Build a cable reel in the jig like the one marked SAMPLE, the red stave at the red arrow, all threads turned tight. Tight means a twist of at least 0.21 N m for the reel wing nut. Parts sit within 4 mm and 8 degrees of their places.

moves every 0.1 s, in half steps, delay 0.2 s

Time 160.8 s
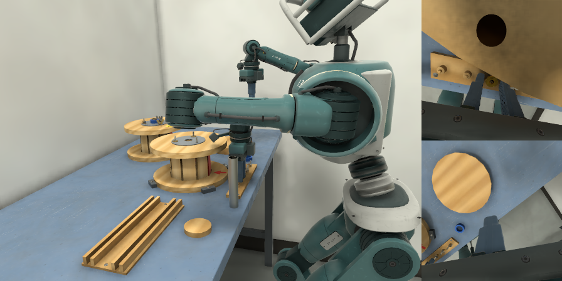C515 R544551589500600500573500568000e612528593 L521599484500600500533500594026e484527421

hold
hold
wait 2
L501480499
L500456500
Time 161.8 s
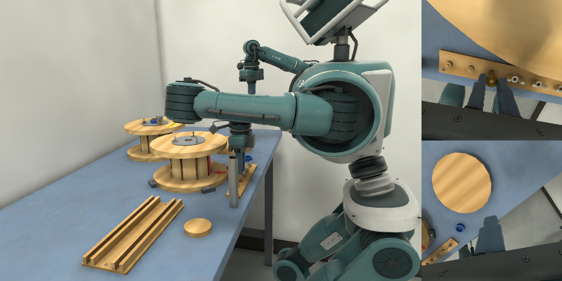C515 R544551589500600500573500568000e612528593 L520588485500600500533500594019e485520419

L445422520
L431434526e507470498
L420450529
L413466531
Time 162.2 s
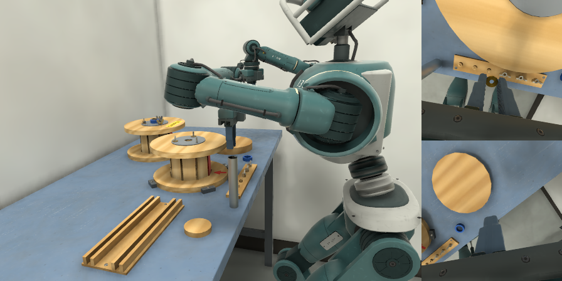C515 R544551589500600500573500568000e612527593 L510569488501600500533500594019e486512417

L413478531
L420488529
L447506521
L473520511
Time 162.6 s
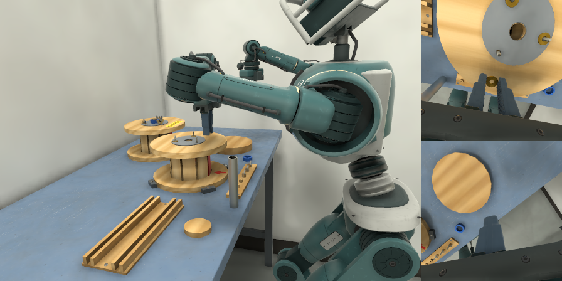C515 R544551589500600500573500568000e612527593 L492562495501600500533500594019e487512421

L492518503
hold
L500500500
hold
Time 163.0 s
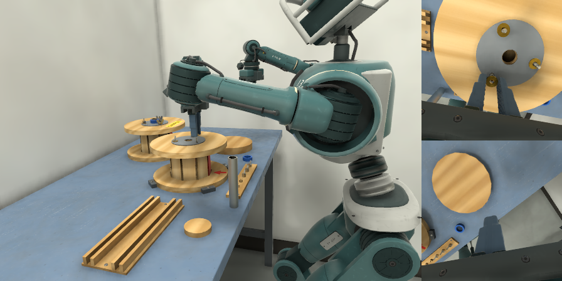C515 R544551589500600500573500568000e612527593 L486565498500600500534500594019e487514422

hold
L500500500
L500502500
L500506500
L501512501
L501516501
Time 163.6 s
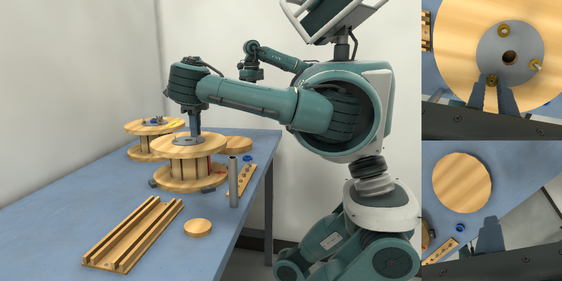C515 R544551589500600500573500568000e612527593 L486565498500600500534500594019e487514422

L500518500
L499524499
L499518499
L499510501
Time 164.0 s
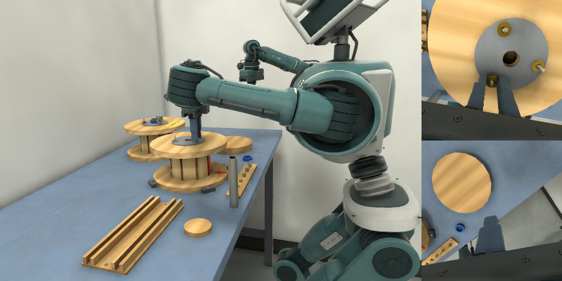C515 R544551589500600500573500568000e612527593 L486570498500600500533500594019e486516422

L499502501
hold
hold
L500500500500500500510
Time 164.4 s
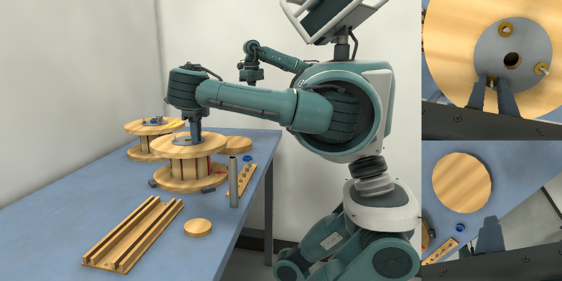C515 R544551589500600500573500568000e612527593 L486570498500600500533500594019e486517422

L500500500500500500507
hold
L500500500
L500488500
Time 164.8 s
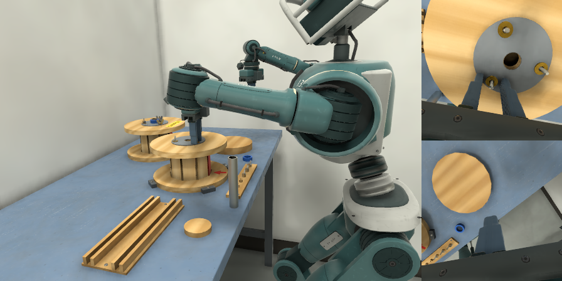C515 R544551589500600500573500568000e612527593 L486570498500600500533500594026e486517422

L500466500
L505456491500500500512
L513462477500498500500
L524476454
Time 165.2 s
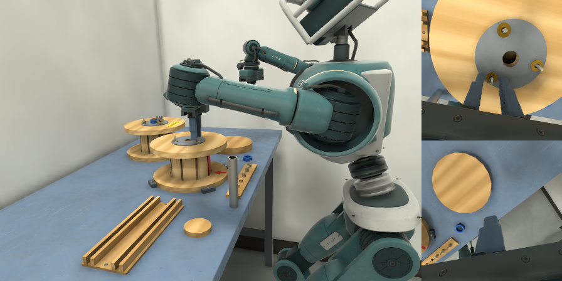C515 R544551589500600500573500568000e612527593 L487565497500600500533500594030e487514422

L537494428500498500500e496490428
L548504411500496500500e499492414
L551504405e503496412
L552504404499496499500e509498412
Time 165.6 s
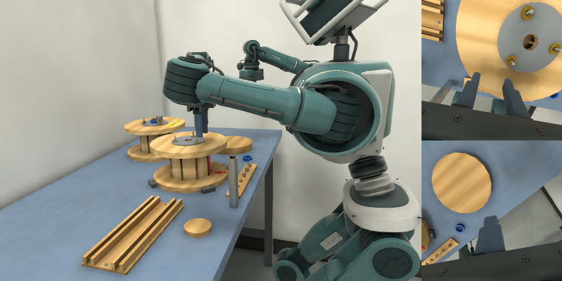C515 R544551589500600500573500568000e612528593 L494562483500600500531500595038e486511408

L554504405499496499500
L552502406
L549502406499496499500
L543502419
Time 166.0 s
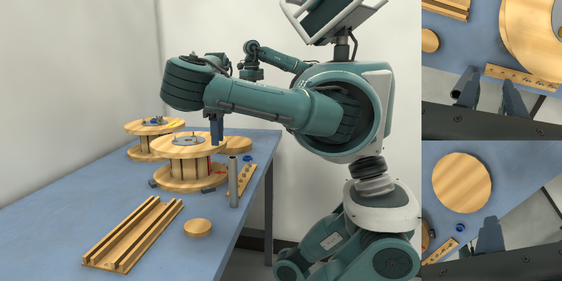C515 R544551589500600500573500568000e612528593 L506562462500600500529500596038e489512388

L534502441
L519502465500498500500
L508500486
L503500497499500499500
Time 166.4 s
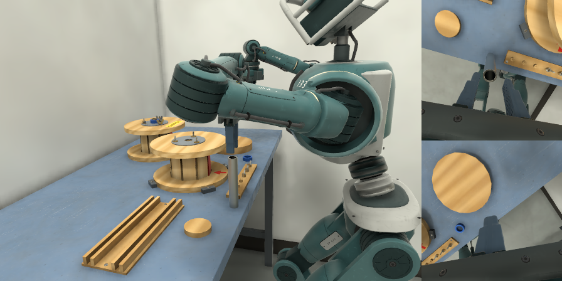C515 R544551589500600500573500568000e612528593 L513563448499600500527500596038e493513375

hold
hold
L496510504500500500497
L492522506500500500497
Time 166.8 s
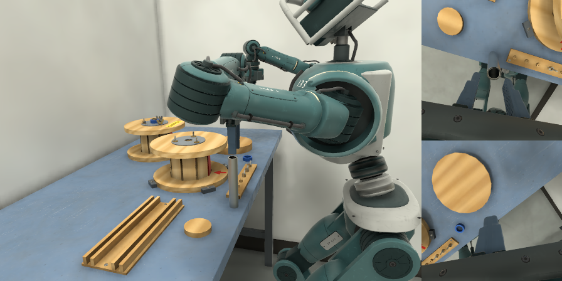C515 R544551589500600500573500568000e612528593 L513563448500600500527500596038e493513375

L493528504
L497528503e497506500
L499524501
L500520500
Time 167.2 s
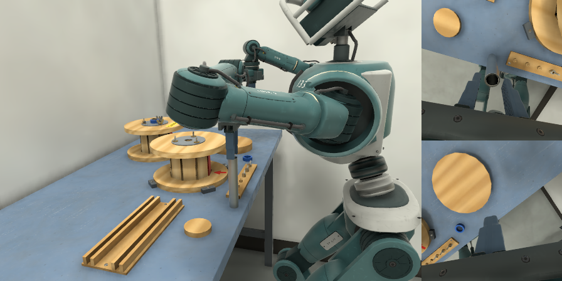C515 R544551589500600500573500568000e612528593 L512568449500600500527500596035e492516376

L500512500
hold
L500500500
L500500500500500500465
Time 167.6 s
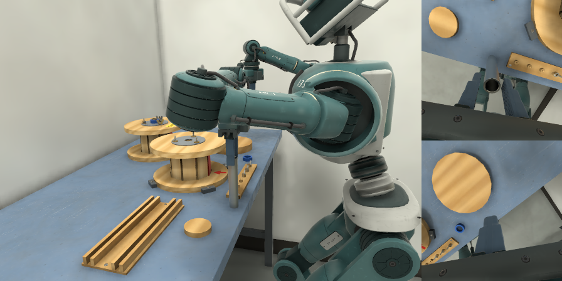C515 R544551589500600500573500568000e612528593 L512571449500600500527500596035e492517376

hold
hold
hold
hold
hold
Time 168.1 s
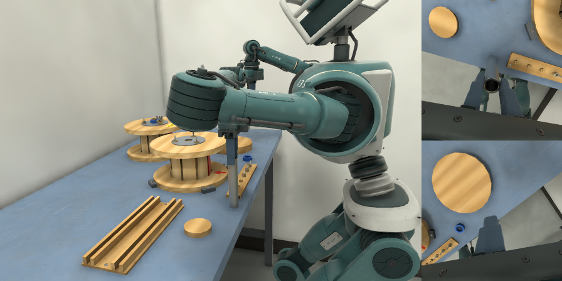C515 R544551589500600500573500568000e612528593 L512571449500600500527500596025e492517376

L500480500
L499456504500498500500
L489436520500494500500
L479424537500488500500
L470420552500482500500e496454548
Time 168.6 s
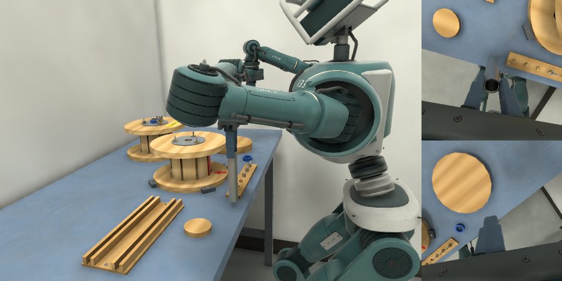C515 R544551589500600500573500568000e612528593 L511563450500600500525500597025e492513378

L468422558500480500500e497452555
L468424560500478500500e499456559
L465426561501478501500e502458559
L462432566501478501500e503462564
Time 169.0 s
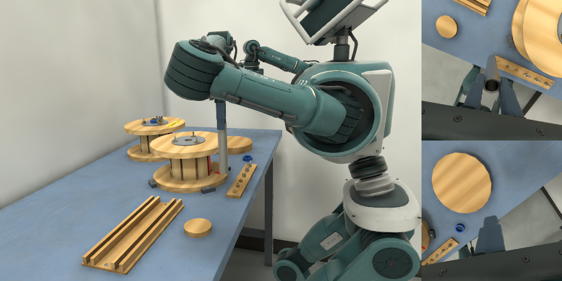C515 R544551589500600500573500568000e612528593 L503543465500600499508501600025e492503390

L460438572500476500500e507466572
L456452576500474500500e508472576
L452462581501472501500
L452470584501470501500
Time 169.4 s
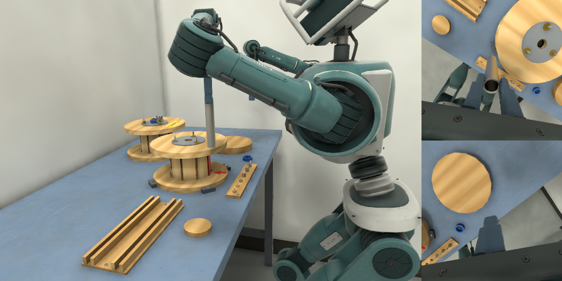C515 R544551589500600500573500568000e612528593 L495532479501600499492501600025e493495406

L452480584501470501500
L456490576501472501500
L460502566501476501500
L465516555501480501500
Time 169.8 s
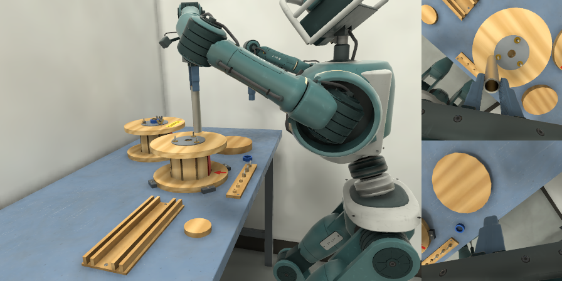C515 R544551589500600500573500568000e612528593 L485527496501600499470501595025e496493425

L472528545501484501500
L482534527
L493532510500498500500
L499518501
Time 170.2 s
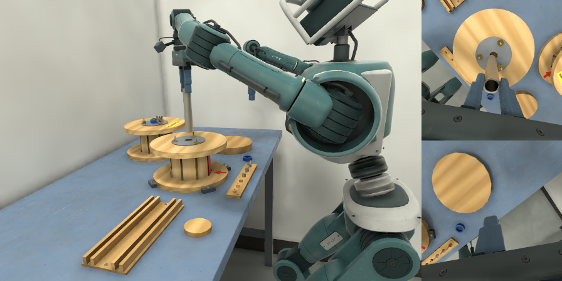C515 R544551589500600500573500568000e612528593 L479533506500600500459500591025e498496436

hold
hold
L499508499
L496516499497500500500
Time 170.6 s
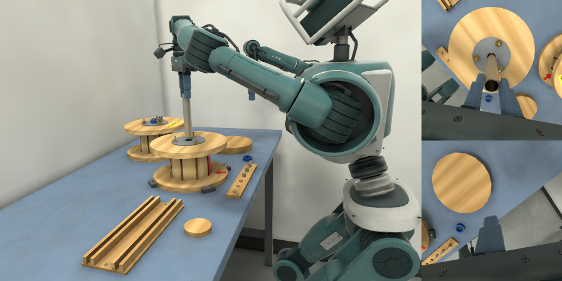C515 R544551589500600500573500568000e612528593 L479535506500600500459500591025e497498436

L496516499
L500512500
L501514499
L500516500
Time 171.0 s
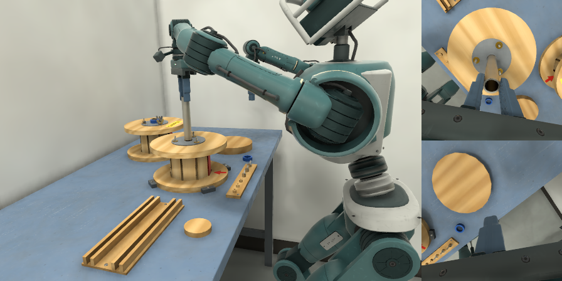C515 R544551589500600500573500568000e612528593 L478538506500600499459501591025e497499436

hold
L500502500
hold
hold
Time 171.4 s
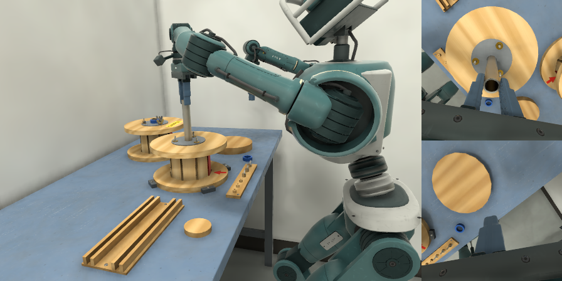C515 R544551589500600500573500568000e612528593 L478540506500600499459501591025e496500435

L500522500
L500546500
L499568499
L499578499e484528488
L500574500
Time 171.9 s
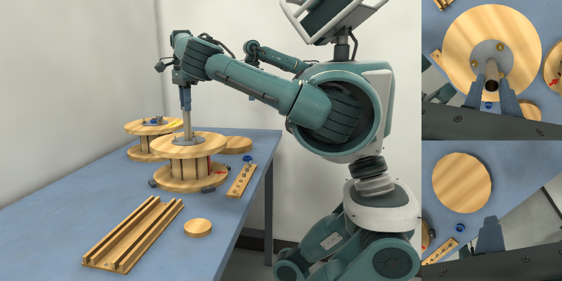C515 R544551589500600500573500568000e612528593 L478549506500600499459501591025e493504434

L501564499
L501546499
L500530500
L500514500
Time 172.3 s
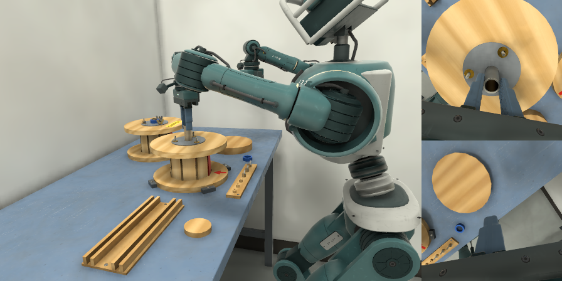C515 R544551589500600500573500568000e612528593 L479563506500600499459501591025e491509432

hold
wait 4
L500498500
hold
hold
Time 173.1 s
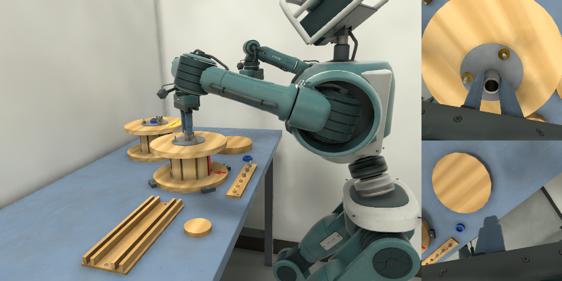C515 R544551589500600500573500568000e612528593 L479565506500600499459501591025e490510432

L500504500
L501510501
L501514501
L501516501
L500518500
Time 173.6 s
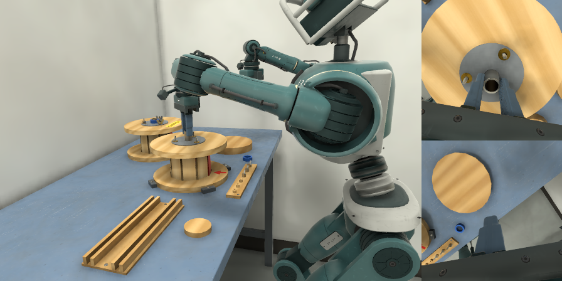C515 R544551589500600500573500568000e612528593 L479567506500600499459501591025e490511432

L500518500
hold
L500502500
hold
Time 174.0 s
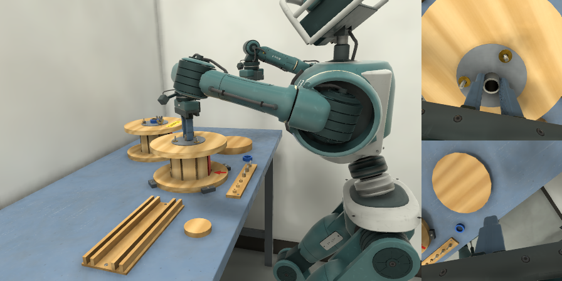C515 R544551589500600500573500568000e612528593 L479570506500600499459501591025e490513432

hold
L500500500500500500510
L500500500500500500508
hold
hold
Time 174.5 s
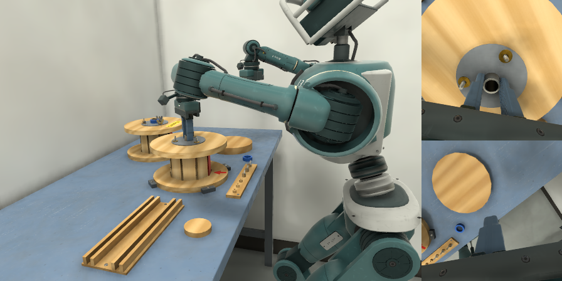C515 R544551589500600500573500568000e612528593 L479570506500600499459501591033e490513432

L500488500
L500468500
L504456501501500501506
L513456501500504500500
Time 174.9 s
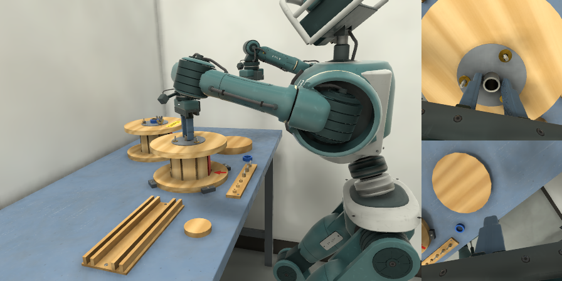C515 R544551589500600500573500568000e612528593 L479567506500600499459501591033e490511432

L531468505500512500500
L554486512500522500500
L573500516500530500500
L583510517500534500500
